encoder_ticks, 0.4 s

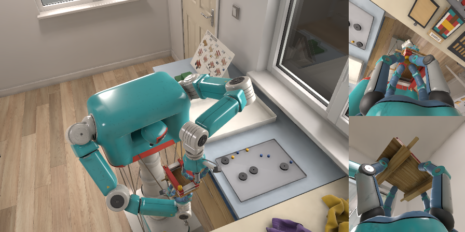R joints 43 1 -65 58 39 104 118, 385 0 302, -1 0 100, 100 0 1, 93, tips 0 -53 123, 39 0 123, 0 53 123, -41 0 124. L joints 114 35 -81 85 -65 91 52, 438 34 380, 2 0 -100, 93 -37 2, 17, tips 0 15 122, 15 0 123, 0 -16 122, -15 0 123. Torso joints 473. Base. Camera 919 -254 1203, -66 31 -68, 48 88 -6
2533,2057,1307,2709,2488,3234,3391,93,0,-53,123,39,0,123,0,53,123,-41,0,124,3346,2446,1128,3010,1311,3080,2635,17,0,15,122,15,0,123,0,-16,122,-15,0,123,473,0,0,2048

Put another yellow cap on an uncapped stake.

2534,2060,1307,2715,2488,3230,3389,78,0,-14,115,-10,6,92,0,-1,102,9,6,94,3349,2597,1186,3225,1352,3101,2511,27,0,20,123,20,0,123,0,-20,123,-19,0,123,472,0,0,2048
